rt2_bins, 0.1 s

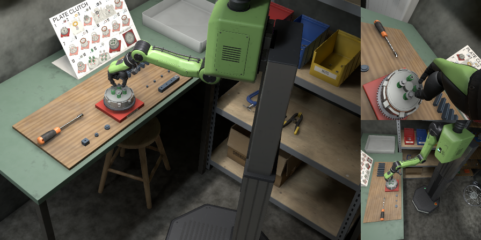R 526 -212 971, 0 -10 -99, 100 -1 0, 12, tips 14 28 125, 16 65 126, 6 45 77, -10 41 68. Base. Camera -66 1321 2317, 15 -71 -69, -97 -24 4

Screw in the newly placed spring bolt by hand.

0 128 128 128 128 128 128 241 125 130 128 131 126 128 128 128 128 128 128 128 128 128 128
